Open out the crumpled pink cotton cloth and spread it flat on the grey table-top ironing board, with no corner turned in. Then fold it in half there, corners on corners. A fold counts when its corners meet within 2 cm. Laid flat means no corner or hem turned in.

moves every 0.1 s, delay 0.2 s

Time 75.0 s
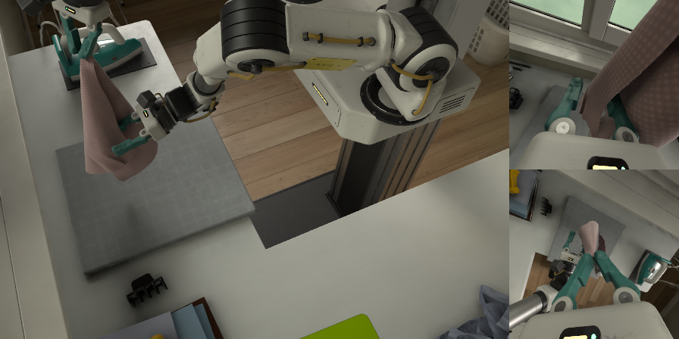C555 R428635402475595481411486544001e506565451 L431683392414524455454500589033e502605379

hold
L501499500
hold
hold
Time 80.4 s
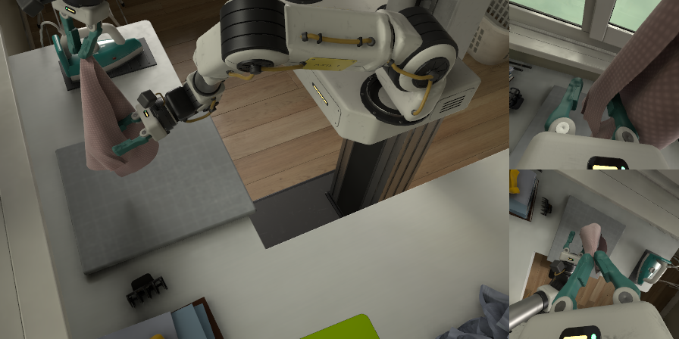C555 R428635402475595481411486544001e506565451 L431683392414524455453500588033e501605379

hold
hold
hold
hold
hold
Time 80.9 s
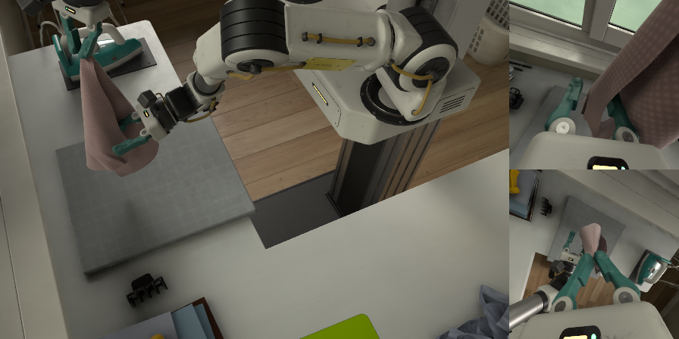C555 R428635402475595481411486544001e506565451 L431683392414524455453500588033e501605379

hold
L501500500
L503504500500499500500
L506509500500497500497
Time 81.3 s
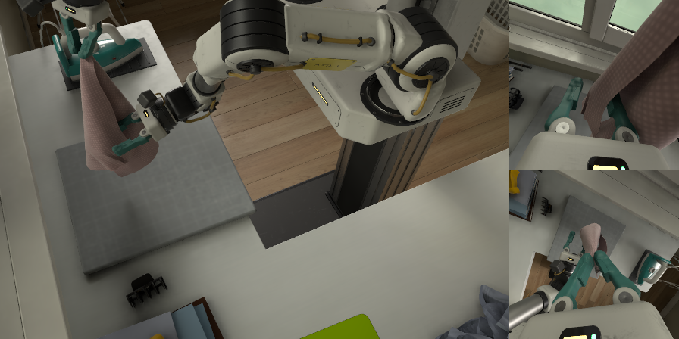C555 R428635402475595481411486544001e506565451 L431683392414524455453500588033e501605379

L508512499500496500500
L508514499500496499495
L508514499500496499500
L508513499500497500500
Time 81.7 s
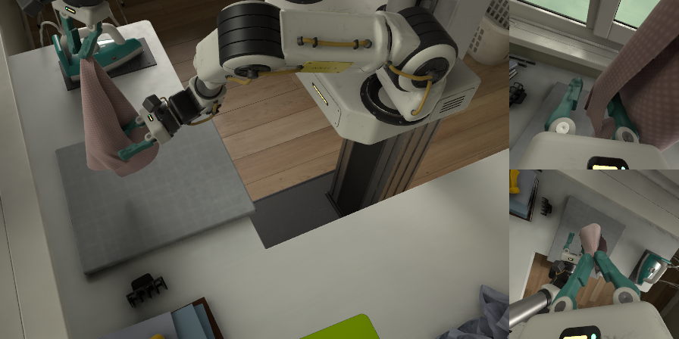C555 R428635402475595481411486544001e506565451 L433687391416524451450500586033e500608380

L508513499500497500500
L507513500500497500496
L507512500500497500500e498514500
L506510500
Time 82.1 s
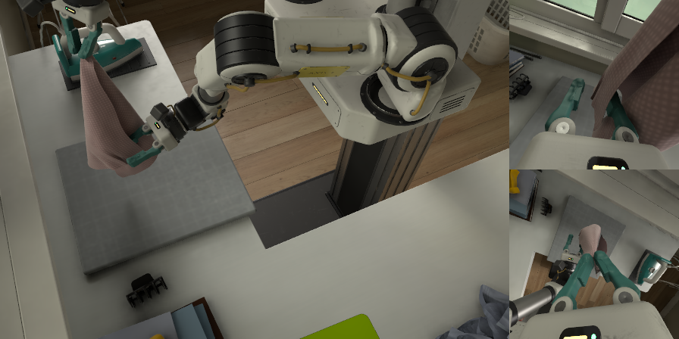C555 R428635402475595481411486544001e506565451 L436693391419525447446500584025e499613381

L504505500500499500500
hold
L501499500
hold
